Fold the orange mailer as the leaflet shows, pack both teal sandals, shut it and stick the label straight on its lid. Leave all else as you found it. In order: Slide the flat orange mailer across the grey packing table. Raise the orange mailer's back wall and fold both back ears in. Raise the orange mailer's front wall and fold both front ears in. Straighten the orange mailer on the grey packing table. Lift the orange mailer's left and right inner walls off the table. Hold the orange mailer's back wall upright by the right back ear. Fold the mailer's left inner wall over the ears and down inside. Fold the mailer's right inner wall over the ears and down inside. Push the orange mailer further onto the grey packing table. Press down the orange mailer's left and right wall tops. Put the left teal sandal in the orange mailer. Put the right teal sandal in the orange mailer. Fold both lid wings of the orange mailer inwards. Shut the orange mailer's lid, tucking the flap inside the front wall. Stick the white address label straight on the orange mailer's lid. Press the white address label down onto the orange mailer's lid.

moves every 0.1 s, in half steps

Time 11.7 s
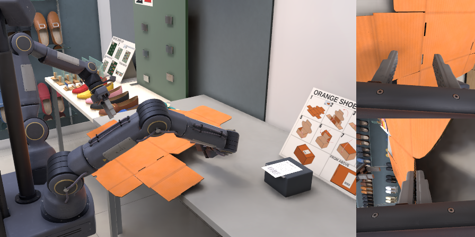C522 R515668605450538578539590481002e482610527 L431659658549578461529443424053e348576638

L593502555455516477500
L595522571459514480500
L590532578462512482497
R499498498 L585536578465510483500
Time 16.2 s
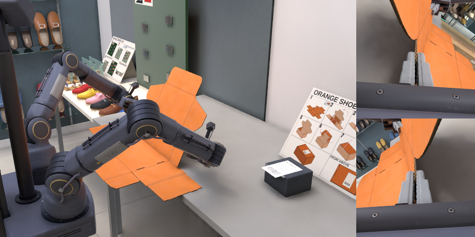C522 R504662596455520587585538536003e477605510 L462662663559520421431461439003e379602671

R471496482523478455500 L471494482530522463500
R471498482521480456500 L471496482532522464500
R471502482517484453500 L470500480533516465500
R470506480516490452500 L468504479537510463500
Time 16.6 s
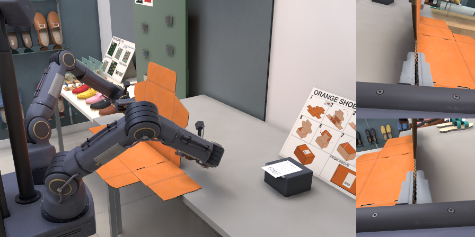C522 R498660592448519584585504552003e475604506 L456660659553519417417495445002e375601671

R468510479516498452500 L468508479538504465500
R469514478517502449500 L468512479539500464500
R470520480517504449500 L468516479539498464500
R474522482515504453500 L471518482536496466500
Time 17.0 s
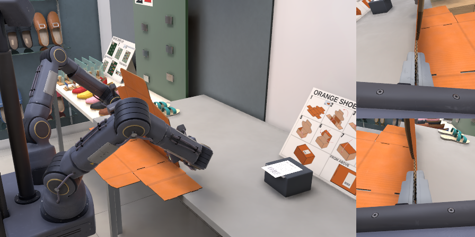C522 R490662588455522586580468550002e469599500 L449662655558522422420531449002e367596668

R477522483512506456500 L475520484533496470500
R480522486511506462500 L479520487529496474500
R484522488509506467500 L481520487525496479500e450506510
R488522491506504474500e491510464 L484520488520496482500e420532533
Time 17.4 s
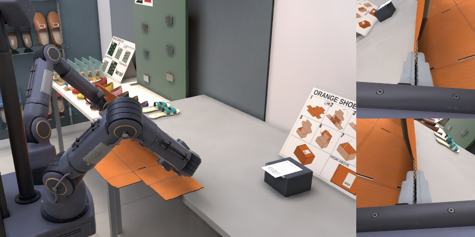C522 R486665585462522590571445544002e465598495 L445665652564522426429555456002e359595668

R490518494504504479500e497534437 L488516491515496487500e408550540
R493516495504504482500e497550421 L490514494515496489500e413556537
R493516495504506482500e497556421 L490514494515496489500e421558531
R493514495505506484500e494554432 L491512496512494489500e433556524
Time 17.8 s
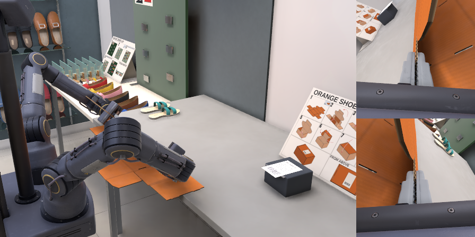C522 R484668583467521592560430538002e465608480 L442668650568522430439570463002e342607677

R496510497500506488500e494536457 L495508498508494493500e456536511
R502504499496504497500 L498502501503496501500e483512503
R510492506487502519500e505500504 L508490507489498518500e504502503
R521482513478500538500e514496522 L521480513475500537500e524498505
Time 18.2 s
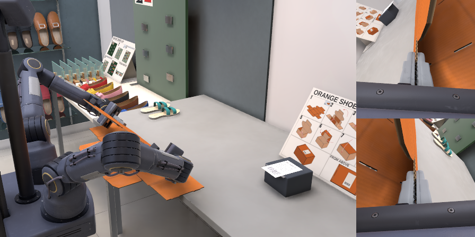C522 R484668583467522592561430538002e465612476 L442668650568522430439570462002e337612679

R531476519474498551500e524490539 L530474520465502547500
R535476522474496556500e533494550 L532474521460504548500
R536482523474496556500e540506551 L535480522459504546500
R536486523475496558500e544516549 L536484523458504544500
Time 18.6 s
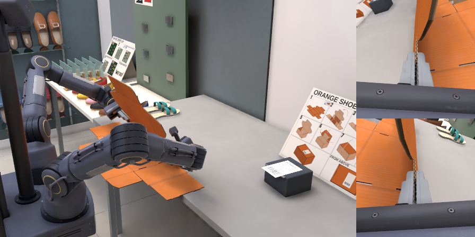C522 R490662588457526587580465550002e470610485 L448662655559526423420534450002e348610680

R539490524477498557500 L539488524458502544500
R536496523479498556500 L538494522459500541500
R525500516487500537500 L524498514471500526500
L509500504484500509500
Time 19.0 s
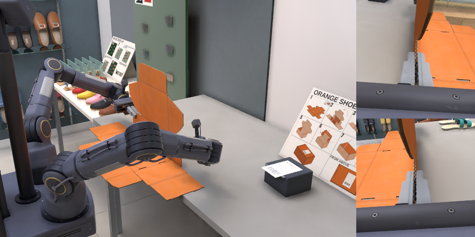C522 R498661592448523582585502553002e478614494 L456661659551523417415498447002e359614683

hold
R497502499503500505500
hold
R499502498502500503514 L499502498497498502515
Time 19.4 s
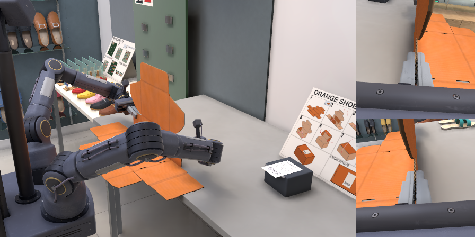C522 R498661592448523582585503553002e478614494 L456661659551522417415497447002e359614683

R500502500494508506504 L499502498503482514504
R503504501483518507500 L499504498514464529500
R503504501474522508500 L496506497520456539500
R504506500472522507500 L495506496521456546500
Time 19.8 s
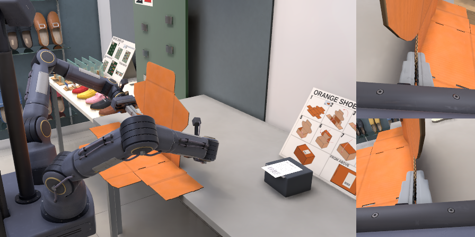C522 R499661593457530585590513541002e475609494 L456662659563542435433487427003e354602675

R505506502469520506500 L495506496519456549500
R505506502466520505500 L495506496518458552500
R504502503469520506500 L497504495516460553500
R504502503469518506500 L496502493516458553500
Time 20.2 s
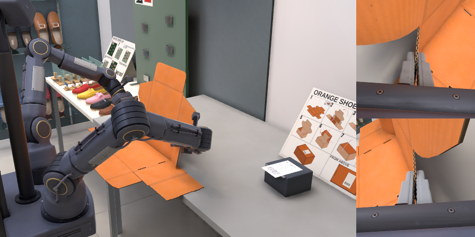C522 R500662593467546582594525523003e469600497 L455663658558572461465479409004e355587658

R504502503469516506500 L499500489513452552500
R501502502471516505500 L499498487512446550500
R501502502470516508500 L505496484513440543500
R501502502468516509500 L510494481513434536500
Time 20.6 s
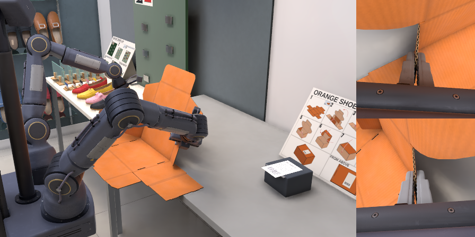C522 R501663594473562573594534506003e464593502 L456662655540591489511483402004e361580648

R502502503467516507500 L514496480516432532500
R502502503467514507500 L517496481518432531500
R498500501469514506500 L520498482520432528500
R495498498470516501500 L519500480527430524500
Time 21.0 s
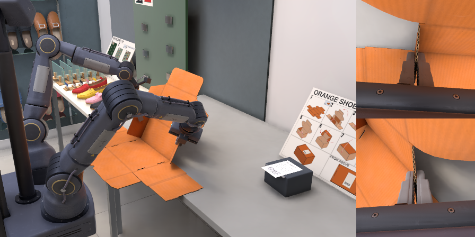C522 R501663595477576560592538487004e462590509 L460662651517597517558504419003e374579641

R489498497473516497500 L516502480530432520500
R489498497475514496500 L517502481530432517500
R489498497476514498500 L519506485530434517500
R490498499474516499500 L523508487529434518500
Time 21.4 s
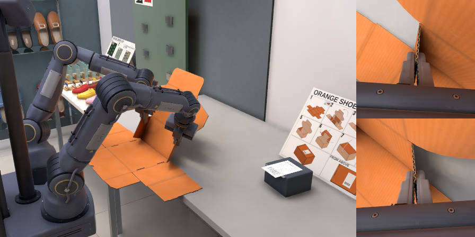C522 R499663594484587547590533470004e457586513 L464663647489591541587528459003e394582630

R487496501475522496500 L516506491521452513500
R482494505476534490500 L507502496510478506500
R480492509479542487500 L492498502495510496500
R479494512480546484500 L482494505481536487500
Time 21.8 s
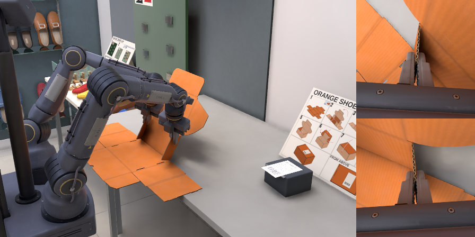C522 R496662595500594534580520443003e451582516 L465663647484589543589532468003e403586625

R482496513479546487500 L478494510475552484500
R483496514479546487500 L479494512474558482500
R486498515479546487500 L480494514474558482500
R486498517479546487500 L481496515474558482500
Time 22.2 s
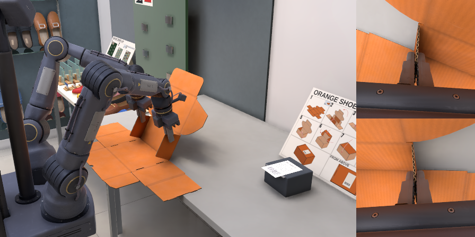C522 R493662598518597516557502418003e447579523 L461662650510596527570512429003e384580635

R488500516479546487500 L484498516474556482500
R491500517480546486500 L485498518472556483500
R491502517480546486500 L486500520472558483500
R491502517480546488500 L488502520474558482500
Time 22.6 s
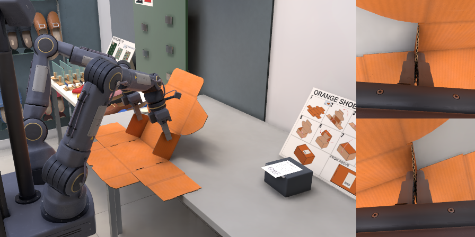C522 R492662601529596496531487406003e445579536 L459662653525597503540492409003e370579644

R498500508490520499500 L495500516481544490500
R506498494507478512500 L501500511488520500500
R514496480520452523500 L507500501493506508500
R518498479523444528500 L507500501494500510500
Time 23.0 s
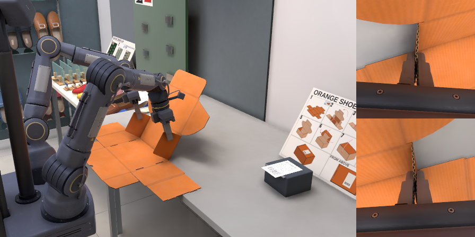C522 R493662601522597499538490408003e447580534 L459662656527595487521481404003e370582649

R520500482524444530500 L506500503494500510500
R522500486526444529500 L505500504494500510500
R522502486526446529500 L506500503494500510500
R524504486526448529500 L506500503496500509500
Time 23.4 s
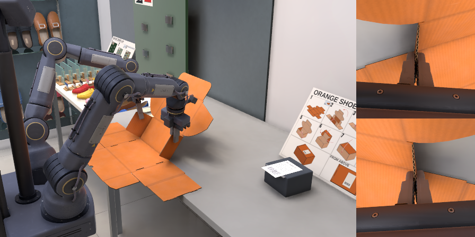C522 R498663598493597523574521436003e455583525 L461663657518596481523477405003e375584651

R518504492520462523500 L505500504498500508500
R509500495510482510500
hold
hold
